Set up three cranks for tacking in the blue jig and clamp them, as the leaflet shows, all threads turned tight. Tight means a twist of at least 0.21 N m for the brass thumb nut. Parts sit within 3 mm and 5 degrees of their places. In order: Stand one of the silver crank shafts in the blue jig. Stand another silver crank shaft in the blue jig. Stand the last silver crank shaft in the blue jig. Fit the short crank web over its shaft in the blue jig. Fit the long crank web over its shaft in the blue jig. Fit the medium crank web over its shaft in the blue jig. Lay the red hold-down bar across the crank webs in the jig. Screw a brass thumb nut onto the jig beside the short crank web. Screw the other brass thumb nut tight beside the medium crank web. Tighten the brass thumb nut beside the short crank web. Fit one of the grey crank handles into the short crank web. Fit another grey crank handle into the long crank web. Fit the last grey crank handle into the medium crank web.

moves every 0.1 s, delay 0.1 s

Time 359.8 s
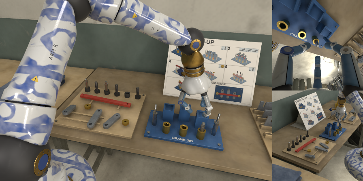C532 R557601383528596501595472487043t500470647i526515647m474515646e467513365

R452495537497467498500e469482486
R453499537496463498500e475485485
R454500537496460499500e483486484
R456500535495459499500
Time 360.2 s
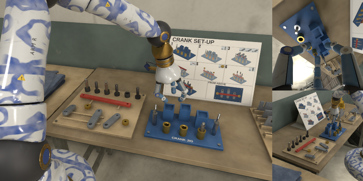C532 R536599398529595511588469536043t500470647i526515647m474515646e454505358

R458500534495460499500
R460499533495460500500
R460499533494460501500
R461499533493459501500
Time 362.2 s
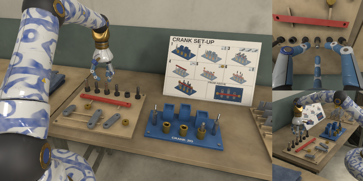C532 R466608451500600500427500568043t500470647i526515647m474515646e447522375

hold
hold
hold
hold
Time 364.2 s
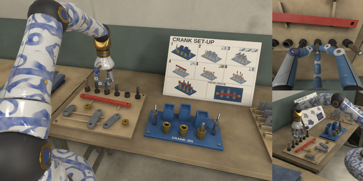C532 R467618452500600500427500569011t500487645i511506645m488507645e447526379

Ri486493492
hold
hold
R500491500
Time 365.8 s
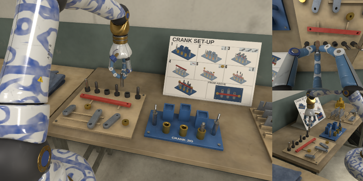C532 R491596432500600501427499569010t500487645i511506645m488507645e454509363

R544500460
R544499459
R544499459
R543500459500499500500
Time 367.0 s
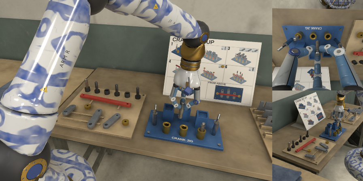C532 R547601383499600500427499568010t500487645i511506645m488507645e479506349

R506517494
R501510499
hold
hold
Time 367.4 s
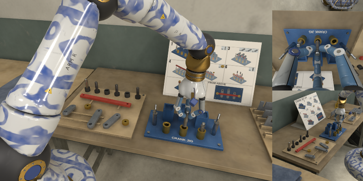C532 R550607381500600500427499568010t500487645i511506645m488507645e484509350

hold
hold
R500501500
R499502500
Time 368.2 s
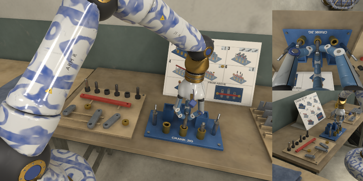C532 R550609381500600500427500568010t500487645i511506645m488507645e484509350

R500505500
R500504500
R500504500
R500505500
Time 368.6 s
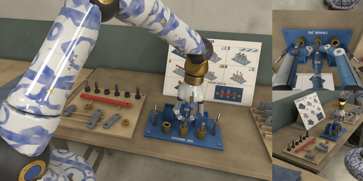C532 R550611381500600500427500568010t500487645i511506645m488507645e484510351

R500505500
R499505501
R499505501
R500505500
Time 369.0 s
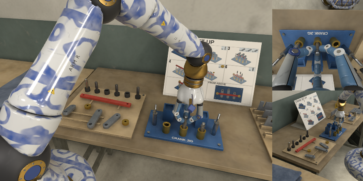C532 R549614381500600500427500568010t500487645i511506645m488507645e485510351

R500505500
R500505500
R500505500
R500504500
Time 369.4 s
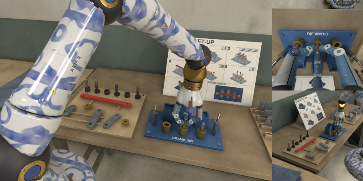C532 R550616381500600500427500568010t500487645i511506645m488507645e486511352

R500504500
R499505500
R499505500
R500504500
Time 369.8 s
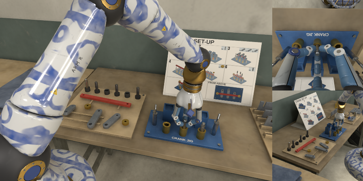C532 R549618381500600500427500568010t500487645i511506645m488506645e486512352

R500499500t500511495i487494493m513494493
hold
hold
hold
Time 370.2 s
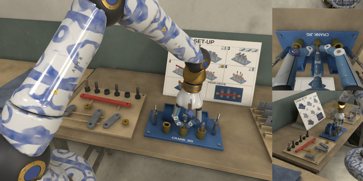C532 R550618381500600500427500568010t500487645i511507645m488507645e486512352

hold
hold
hold
R500500500t500507496i491495495m509495495
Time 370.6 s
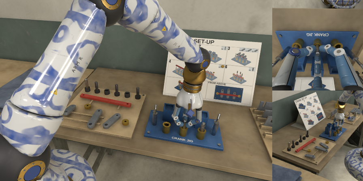C532 R549618381500600500427500568010t500487645i511507645m488507645e486512352

Rt500502499i498499499m502499499
Rt500499500i501500500m499500500
Rt500499500i501501500m499501500
Rt500498500i501501500m499501500
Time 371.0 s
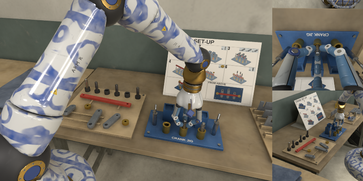C532 R549618381500600500427500568014t500485646i513507646m487508645e486512352

Rt500498500i502501500m498501500
Rt500496500i503502500m497502500
Ri503502500
Rt500496500i504502500m497501500
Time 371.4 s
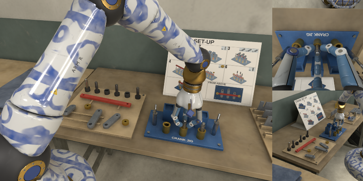C532 R549618381500600500427500568019t500482646i515509646m485509645e486512352

Rt500497501i503502501m498501501
Rm498501501
Rt500497501i503502501m497502501
R500493500t500492500i507504500m492504500
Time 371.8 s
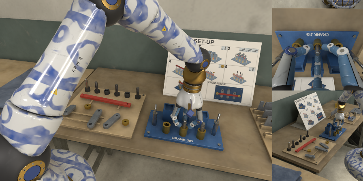C532 R549618381500600500427500568026t500479647i518511646m482510646e486512352

R500484500t500492500i507504500m492504500
R500478500
R499477500
R495474504
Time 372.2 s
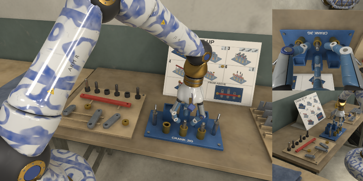C532 R549611381500600500427500568042t500471647i525515647m474514646e485510351

R488471510i501500500
R474476521
R460484530
R452491536
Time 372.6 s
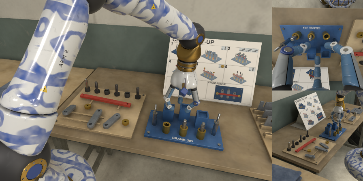C532 R541601387500600500427500568044t500470647i526515647m474515646e479505348

R451496537
R451499537
R451500537e477499510
R451499537500500501500
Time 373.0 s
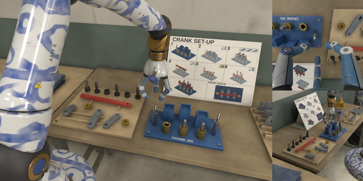C532 R519599402500600500427500568044t500470647i526515647m474515646e468502350

R451499537
R451500537
R451500537
R451500537
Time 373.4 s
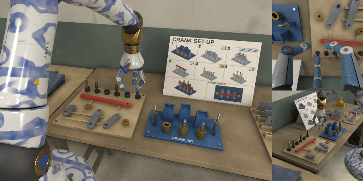C532 R497599418500600500427500568044t500470647i526515647m474515646e459503354

R452499537
R451499537
R452500537500500500500
R451500537e480516521
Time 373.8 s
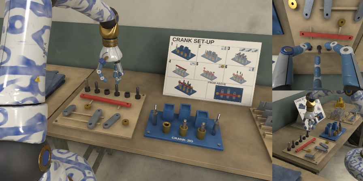C532 R476599433499600500427500568044t500470647i526515647m474515646e451506360

R451500537e479519521
R451501537
R452504537
R458510533
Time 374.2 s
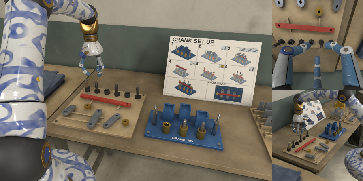C532 R454599448500600499427500568044t500470647i526515647m474515646e443515369

R465517527
R478519517
R491518507
R498511502
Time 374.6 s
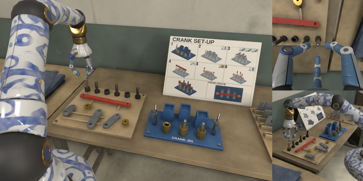C532 R441606457500600499427500568044t500470647i526515647m474515646e437526378

hold
hold
hold
hold
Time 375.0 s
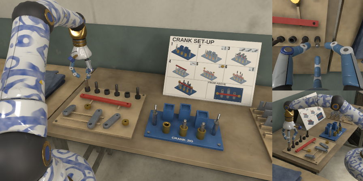C532 R440608458499600500427500568044t500470647i526515647m474515646e437527378

hold
hold
hold
hold
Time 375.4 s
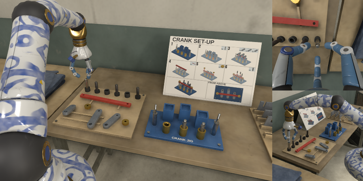C532 R440608458499600500427500568044t500470647i526515647m474515646e437527378

hold
R500508501t500502500i498499500m501500500
R501516502500501499500t500508500i493496500m506497500
R501519501t500512500i490494500m510495500
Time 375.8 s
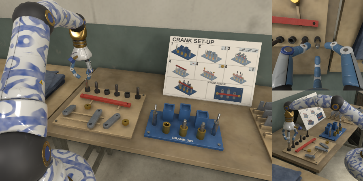C532 R440610458499600500427500568042t500471647i525514647m474515646e437528379

R500518500t500512500i489494500m510495500
R500515500t500505500i491495500m510494500
R500511500t500505500i495497500m504497500
R500505500501500500500i497498500m504497500
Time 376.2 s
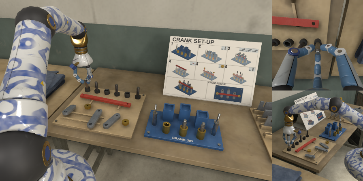C532 R441618458500600500427500569017t500483647i514508647m485508647e437531380

Rt500503499i496498498m503499499
Rt500506497i491495495m508495496
Rt500510495i487492492m512493493
Rt500508496i489494494m511494494
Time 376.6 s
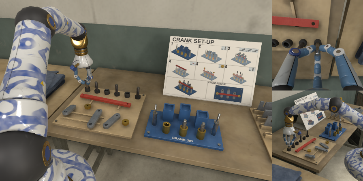C532 R441618458500600500427500569012t500486646i511507646m487507646e437531380

hold
hold
hold
Rm510494494
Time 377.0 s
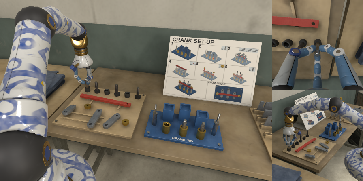C532 R441618458500600500427500569011t500487646i511506646m488507646e437531380

hold
hold
hold
hold
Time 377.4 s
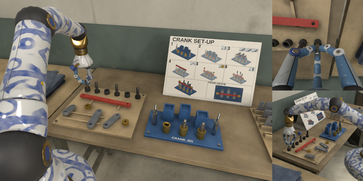C532 R441618458500600500427500569011t500487646i511506646m488507646e437531380

hold
hold
hold
hold
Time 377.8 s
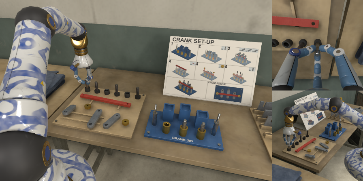C532 R441618458500600500427500569011t500487646i511506646m488507646e437531380

hold
hold
hold
hold
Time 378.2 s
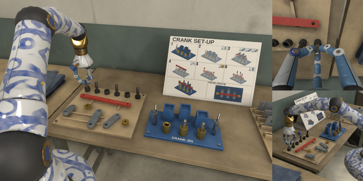C532 R441618458500600500427500569011t500487646i511506646m488507646e437531380

hold
hold
R500490499
R500481499
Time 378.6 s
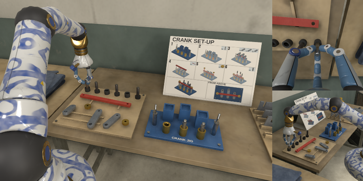C532 R441618458500600500427500569011t500487646i511506646m488507646e437531380

R500476500
R501476500
R501476500
R500477500
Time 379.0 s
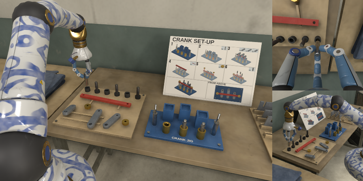C532 R441608458500600501427500569011t500487646i511506646m488507646e437528378

R500477500
R501475499
R505467496
R512459491e503486490
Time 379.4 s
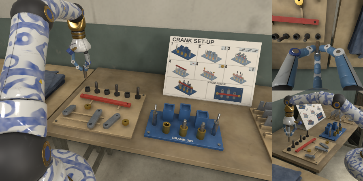C532 R441598458500600501427500569011t500487646i511506646m488507646e438525377

R525461479
R536470469
R544483463
R546493461t500508496i490493494m511494494
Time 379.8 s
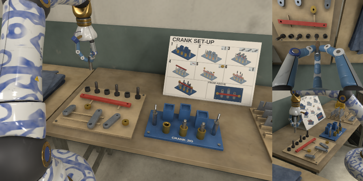C532 R454583449500600501427499569011t500487646i511506646m488507646e441515369

R546498460
R547499460
R547500461499499500500
R547500461
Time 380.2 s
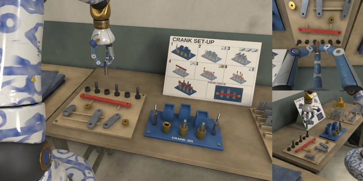C532 R474582432500600501427499569011t500487646i511506646m488507646e449504357

R547500460499500500500
R547499460
R547499461e511493486
R546500461e511495488
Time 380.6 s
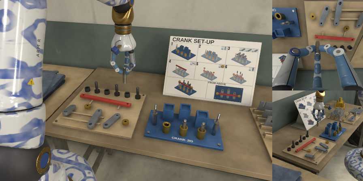C532 R495582416499600501427499568011t500487646i511506646m488507646e455499348

R546500461e513497490
R547500461
R546504461
R545510462500500500500
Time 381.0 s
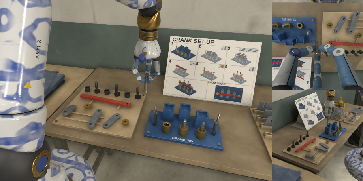C532 R516583400500600500427499568011t500487646i511506646m488507646e461497343

R540523467
R533536473
R521543482
R511542490
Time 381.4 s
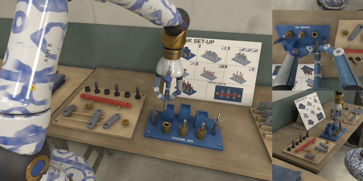C532 R533595387499600500427499568011t500487646i511506646m488507646e470500344

R504533496
R501522499
R500511500
R500503500500500500500
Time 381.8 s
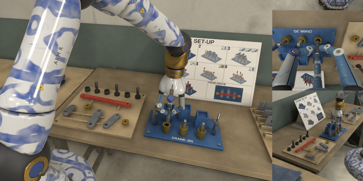C532 R535608385499600500427499568011t500487646i511506646m488507646e474504348

hold
Ri489495494m511493493
R499499500
hold
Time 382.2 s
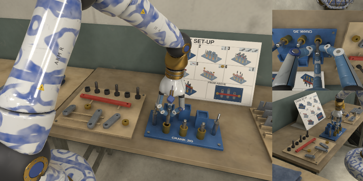C532 R535608385499600500427499568011t500487646i511506646m488507646e475504349

Rt500509495
Ri489494494
hold
Rt500509495i488493493m512492492
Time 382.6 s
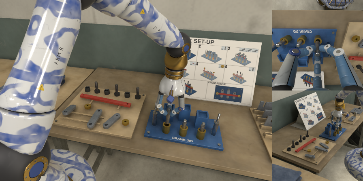C532 R534608385499600500427499568011t500487646i511506646m488507646e475504349

Rt500510495i487492493m513492492
Rt500511495i487492492m514492492
R499501499
R498502499t500511494
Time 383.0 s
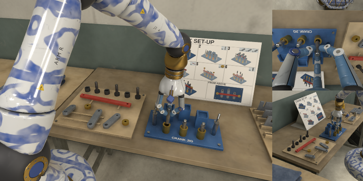C532 R534608385499600500427499568010t500487646i511506646m488507645e475504349

hold
R499502500
R500504500
R500505500
